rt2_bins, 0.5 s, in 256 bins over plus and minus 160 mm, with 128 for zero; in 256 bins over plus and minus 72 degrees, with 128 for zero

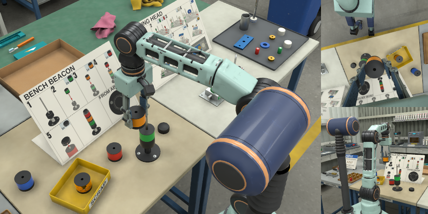R 380 197 299, 0 0 -100, -31 95 0, 54. Base. Camera -315 522 1100, 61 -36 -71, -51 -86 0

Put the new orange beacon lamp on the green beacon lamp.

0 175 79 129 128 128 128 174 128 128 128
